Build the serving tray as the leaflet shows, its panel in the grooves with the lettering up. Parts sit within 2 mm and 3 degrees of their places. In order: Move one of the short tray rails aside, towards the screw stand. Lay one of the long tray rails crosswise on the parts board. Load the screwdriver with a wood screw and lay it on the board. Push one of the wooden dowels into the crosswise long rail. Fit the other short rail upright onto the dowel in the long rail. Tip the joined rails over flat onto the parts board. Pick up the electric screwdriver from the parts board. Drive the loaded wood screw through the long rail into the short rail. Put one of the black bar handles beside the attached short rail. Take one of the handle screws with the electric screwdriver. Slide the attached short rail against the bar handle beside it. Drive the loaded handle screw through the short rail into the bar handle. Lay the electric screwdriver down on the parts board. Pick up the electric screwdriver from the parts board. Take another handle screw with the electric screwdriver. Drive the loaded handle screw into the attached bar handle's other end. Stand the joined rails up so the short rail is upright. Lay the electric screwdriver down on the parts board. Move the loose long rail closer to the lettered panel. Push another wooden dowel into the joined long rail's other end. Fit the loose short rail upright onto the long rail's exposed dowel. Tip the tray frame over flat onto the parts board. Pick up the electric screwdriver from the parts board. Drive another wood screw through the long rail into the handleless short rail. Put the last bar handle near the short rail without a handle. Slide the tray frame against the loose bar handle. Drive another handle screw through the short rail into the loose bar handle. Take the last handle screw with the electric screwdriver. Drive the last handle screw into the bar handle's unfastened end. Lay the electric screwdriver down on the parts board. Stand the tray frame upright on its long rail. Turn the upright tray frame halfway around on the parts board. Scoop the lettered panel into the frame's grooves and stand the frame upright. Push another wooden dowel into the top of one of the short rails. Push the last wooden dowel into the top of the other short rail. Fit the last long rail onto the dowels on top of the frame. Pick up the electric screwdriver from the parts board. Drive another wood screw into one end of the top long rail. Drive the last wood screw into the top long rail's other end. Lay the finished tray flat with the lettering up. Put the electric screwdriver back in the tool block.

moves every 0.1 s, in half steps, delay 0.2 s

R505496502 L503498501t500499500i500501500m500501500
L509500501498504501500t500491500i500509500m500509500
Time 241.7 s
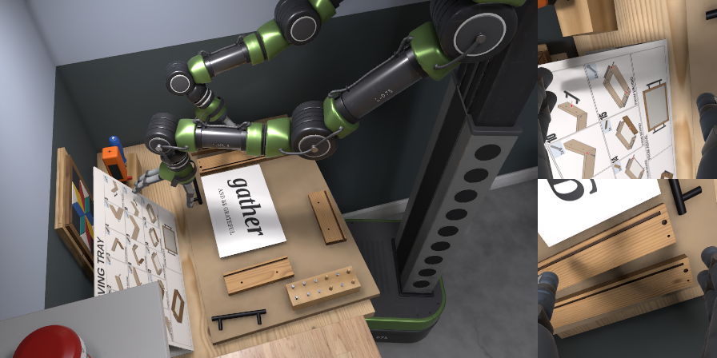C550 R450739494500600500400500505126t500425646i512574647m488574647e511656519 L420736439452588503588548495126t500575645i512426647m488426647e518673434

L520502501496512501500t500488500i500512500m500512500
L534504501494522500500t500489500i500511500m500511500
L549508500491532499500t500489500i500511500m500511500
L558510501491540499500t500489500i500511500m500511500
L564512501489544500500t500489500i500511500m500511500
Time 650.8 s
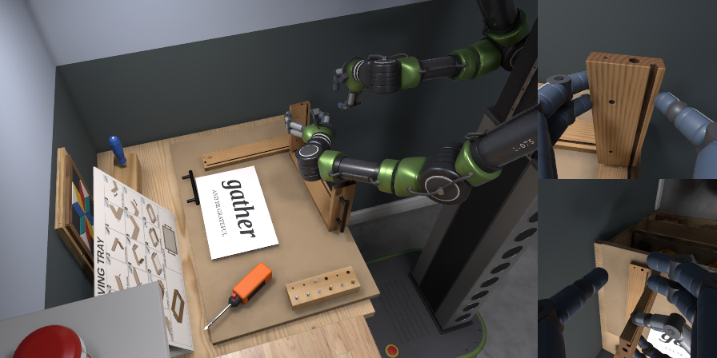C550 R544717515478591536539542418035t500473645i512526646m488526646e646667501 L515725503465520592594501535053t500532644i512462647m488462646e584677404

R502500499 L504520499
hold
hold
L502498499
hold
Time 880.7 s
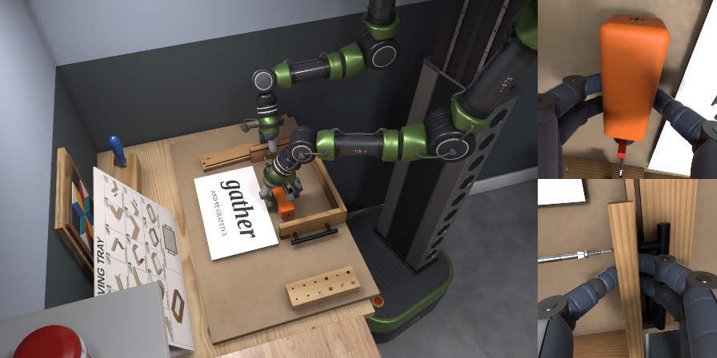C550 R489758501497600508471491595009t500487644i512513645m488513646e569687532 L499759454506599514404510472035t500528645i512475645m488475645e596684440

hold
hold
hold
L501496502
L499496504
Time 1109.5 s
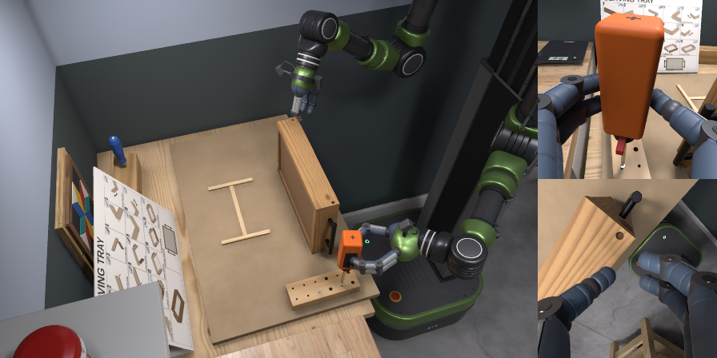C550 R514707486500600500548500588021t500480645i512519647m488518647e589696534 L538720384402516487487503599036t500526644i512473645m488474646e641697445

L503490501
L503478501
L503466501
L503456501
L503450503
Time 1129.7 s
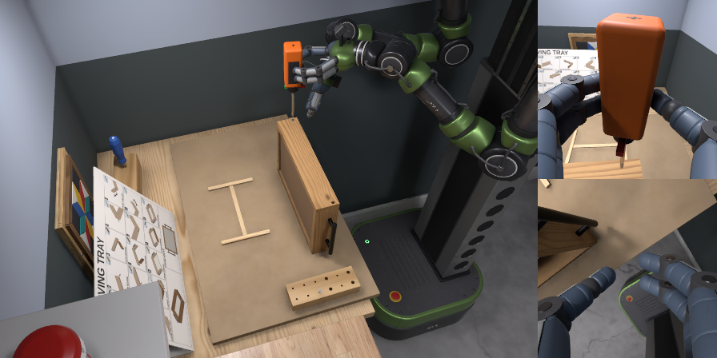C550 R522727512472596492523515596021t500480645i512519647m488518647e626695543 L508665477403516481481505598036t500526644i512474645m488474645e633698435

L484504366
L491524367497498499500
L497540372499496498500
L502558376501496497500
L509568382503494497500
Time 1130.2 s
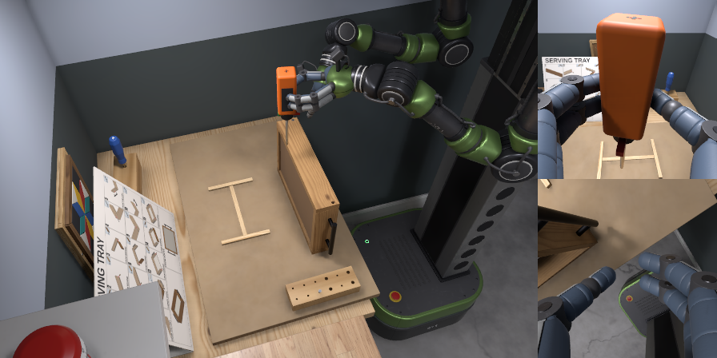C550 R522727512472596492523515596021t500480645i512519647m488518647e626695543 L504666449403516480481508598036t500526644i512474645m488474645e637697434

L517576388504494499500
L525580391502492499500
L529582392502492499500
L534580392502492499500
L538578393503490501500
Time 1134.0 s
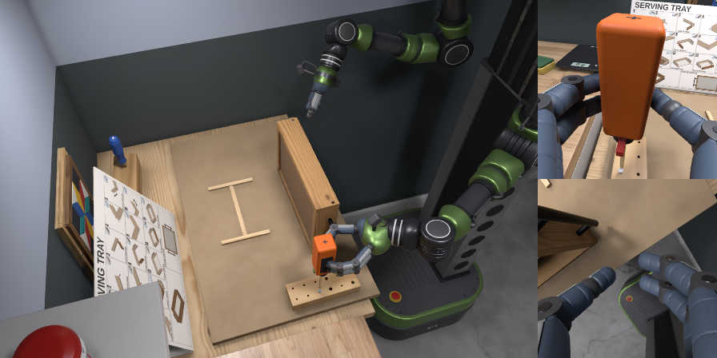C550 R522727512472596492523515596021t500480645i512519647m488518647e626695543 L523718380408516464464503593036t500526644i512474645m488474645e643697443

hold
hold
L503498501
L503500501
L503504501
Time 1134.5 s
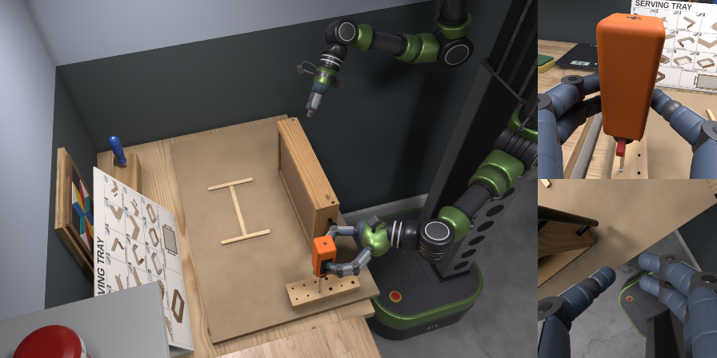C550 R522727512472596492523515596021t500480645i512519647m488518647e626695543 L523719380408516464464503593036t500526644i512474645m488474645e642697443

L503506501
L503508501
hold
Lt500465484i500530488m500531487
L503506501
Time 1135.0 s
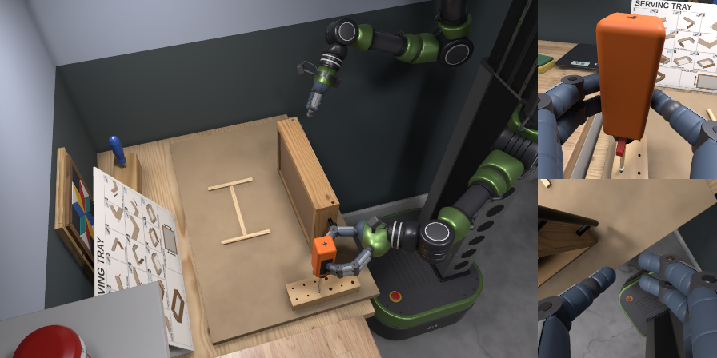C550 R523727512472596492523515596021t500480645i512519647m488518647e626695543 L523719380408515464464503593036t500526644i512474645m488474645e642697442

hold
hold
hold
hold
hold
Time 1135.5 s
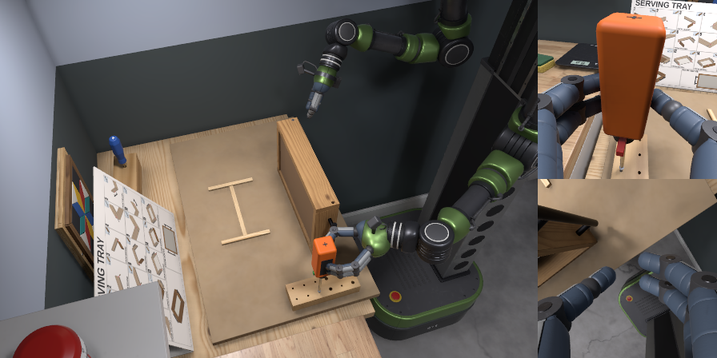C550 R522727512472596492523515596021t500480645i512519647m488518647e626695543 L523720380408515464464503593036t500526644i512474645m488474645e642697442

L503504501
hold
hold
hold
hold
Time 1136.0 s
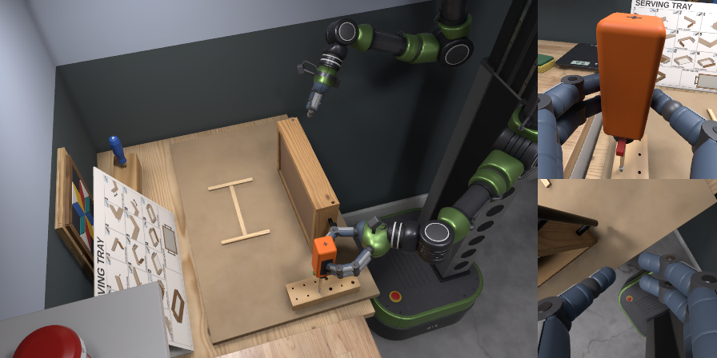C550 R522727512472596492523515596021t500480645i512519647m488518647e626695543 L523720380408515464464504593036t500526644i512474645m488474645e642697442

L503492501
L503478501
L500466500
L500456500
L503450501
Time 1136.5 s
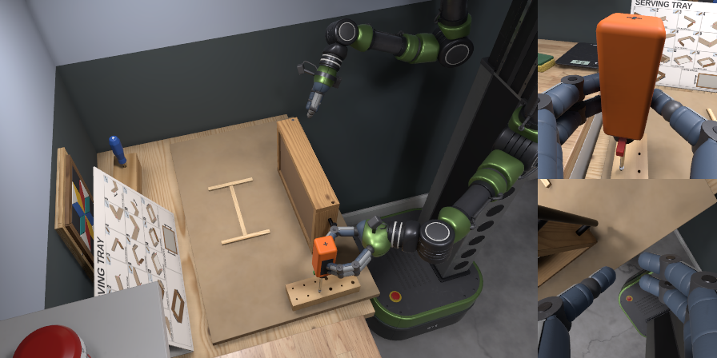C550 R522727512472596492523515596021t500480645i512519647m488518647e626695543 L523719380408516464464503593036t500526644i512474645m488474645e643697443

L503444503
L503444501
L503450501
L503466501
L503480501
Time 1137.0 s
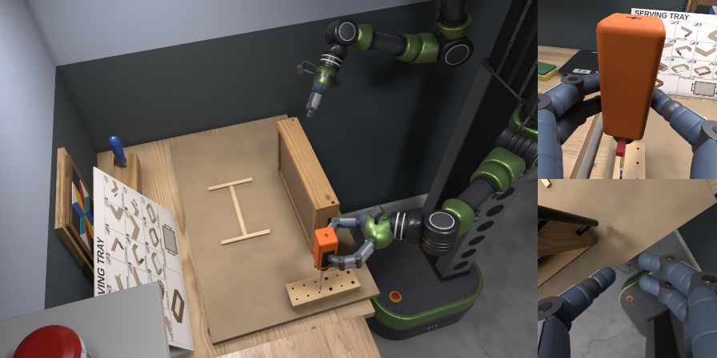C550 R522727512472596492523515596021t500480645i512519647m488518647e626695543 L523709380408516464464503593036t500526644i512474645m488474645e643697443

hold
hold
hold
L501482515497494497500
L502464529495486493500
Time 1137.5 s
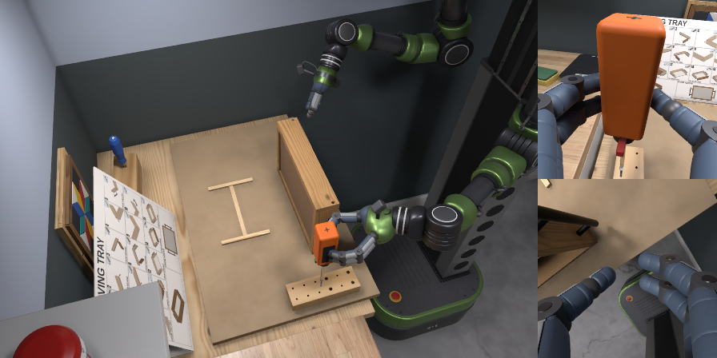C550 R522727512472596492523515596021t500480645i512519647m488518647e626695543 L523706380408516464464503593036t500526644i512474645m488474645e643697443

L502440546492476488500
L502424554490466484500
L504414554491460486500
L506410547492454490500
L507414538496452495500
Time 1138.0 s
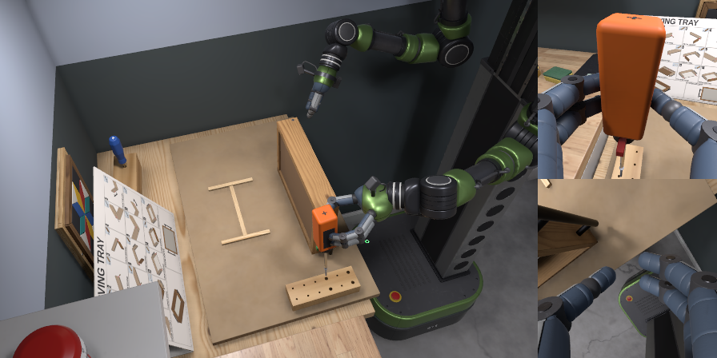C550 R522727512472596492523515596021t500480645i512519647m488518647e626695543 L523696388417522448449512585036t500526644i512474645m488474645e651695445

L508420527497452499500
L509428520501452502500
L510434517501450504500
L512438521502450506500
L514438527503448508500
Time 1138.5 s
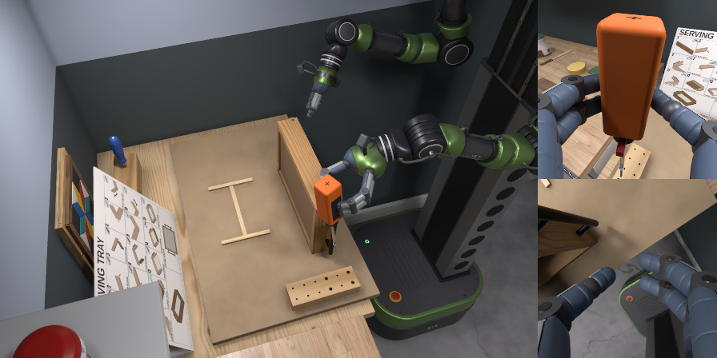C550 R522727512472596492523515596021t500480645i512519647m488518647e626695543 L524680393440523424425515564036t500526644i512474645m488474645e650696437

L516440539501450510500
L515442554500450513500t500465485i500530487m500532486
L516442575496450514500
L516442592495452515500
L515452603492456513500
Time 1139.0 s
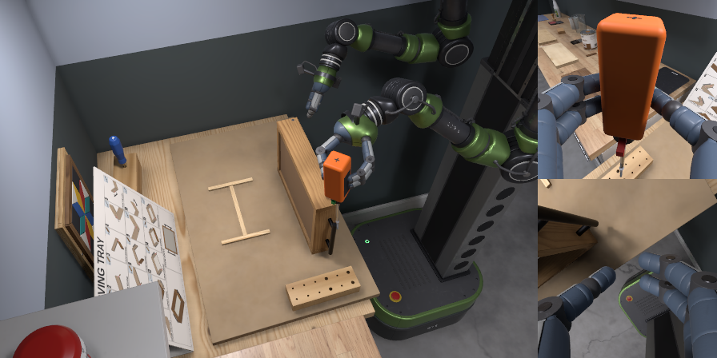C550 R522727512472596492523515596021t500480645i512519647m488518647e626695543 L527669401468521408406508534036t500527645i512474645m488474645e635698434

L514468599491462512500
L510496571493474509500
L507520538
L506526511
hold
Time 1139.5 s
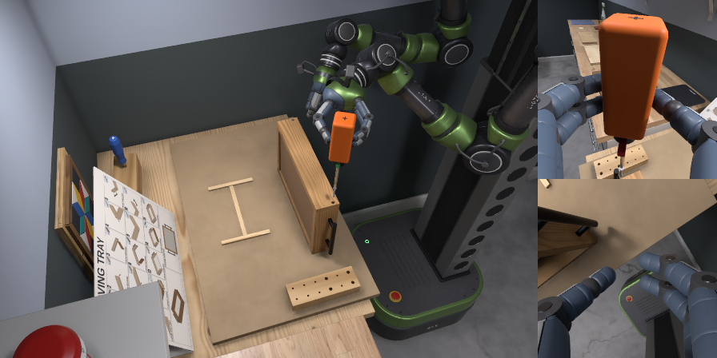C550 R522728512472596492523515596021t500480645i512519647m488518647e626695543 L529664419490515402401501511036t500527645i512475645m488475645e622697440

hold
hold
hold
hold
L503504501
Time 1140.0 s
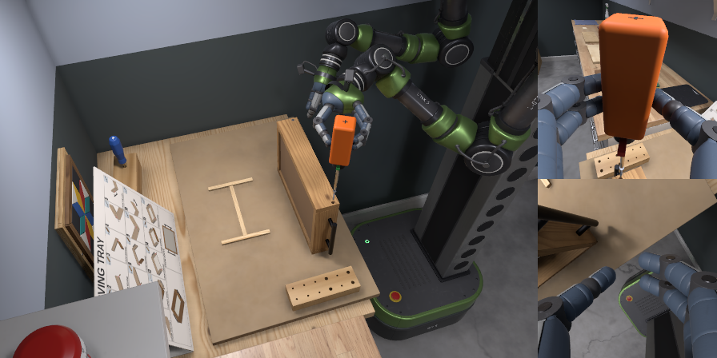C550 R522727512472596492523515596021t500480645i512519647m488518647e626695543 L530666418490515402401502510036t500527645i512475645m488475645e623697440

L504510501
L504510501
hold
L503500501500500500500
hold
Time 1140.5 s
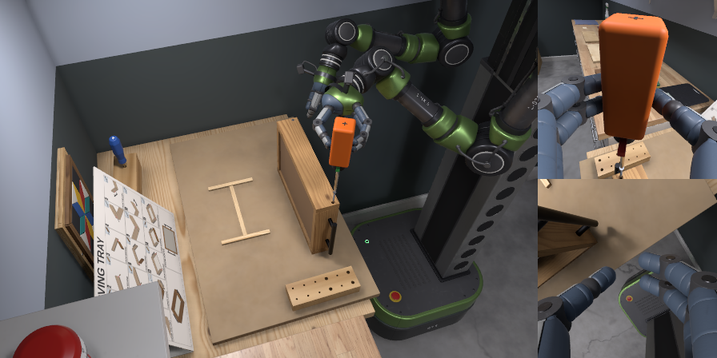C550 R522727512472596492523515596021t500480645i512519647m488518647e626695543 L530668419490515402401502510036t500527645i512475645m488475645e624697439

hold
L502498499
L502502499
L502506499
L502508499
L502508499
L502510499
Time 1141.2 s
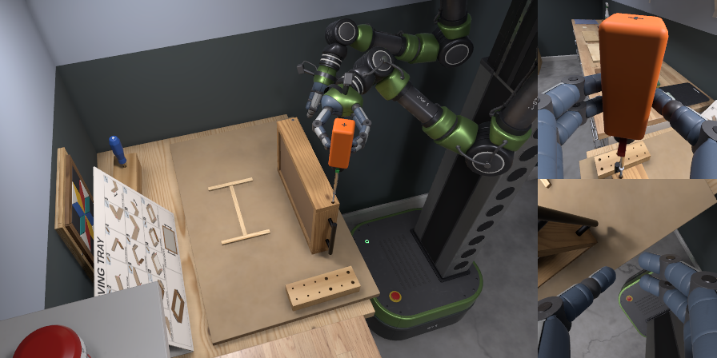C550 R522727512472596492523515596021t500480645i512519647m488518647e626695543 L529669419490515402401502510036t500527645i512475645m488475645e624697439

L503510501
L504510501
L504510501
L504512499
L502512499
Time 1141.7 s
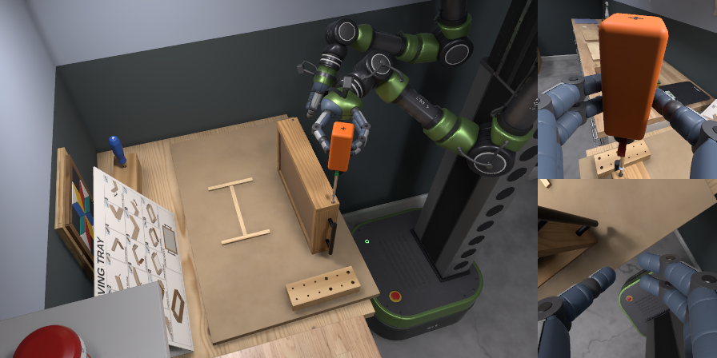C550 R522727512472596492523515596021t500480645i512519647m488518647e626695543 L529671419490515402401502510036t500527645i512475645m488475645e625697439

L502512499
L503512501
L504512501
L504512501
L502498499
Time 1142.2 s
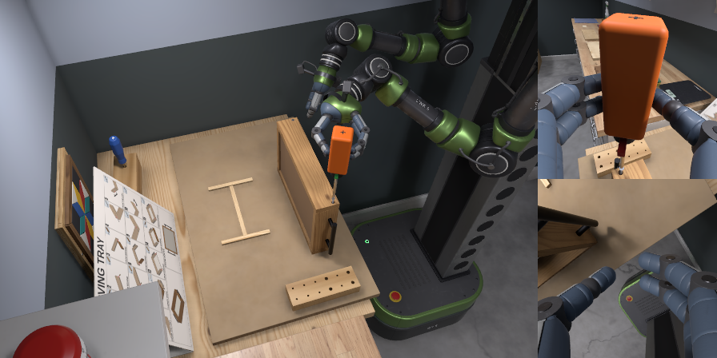C550 R522727512472596492523515596021t500480645i512519647m488518647e626695543 L529673419490514402401502510036t500527645i512475645m488475645e626697439

hold
hold
hold
hold
hold
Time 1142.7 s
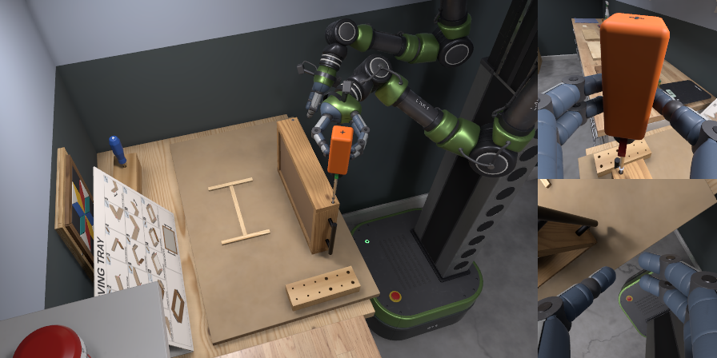C550 R522728512472596492523515596021t500480645i512519647m488518647e626695543 L529673418490515402401502510035t500528645i512475644m488475645e625697439

L504500501
L504506501
L502510499i500528489m500530487
L502512499
L501514497
